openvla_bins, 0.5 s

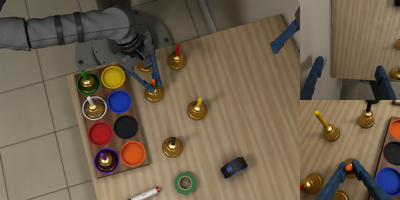R 9 -47 1204, 37 62 70, -73 66 -20, 11. L 395 -152 1050, 3 32 95, -98 19 -3, 124. Camera 1199, -3 -32 -95

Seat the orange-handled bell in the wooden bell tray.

107 176 76 129 134 148 3 128 128 128 128 128 128 255
